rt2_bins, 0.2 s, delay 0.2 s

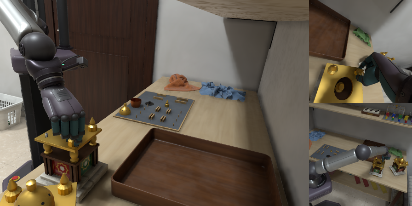R 760 -7 169, 0 0 -100, 97 26 0, 6, tips 12 32 124, 16 61 125, 7 44 70, -10 41 63, -21 40 56. Camera 1263 -113 472, -77 52 -37, 53 84 8

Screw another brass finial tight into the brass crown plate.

0 128 128 128 128 128 128 217 120 131 128 136 126 128 128 128 128 128 128 128 128 128 128
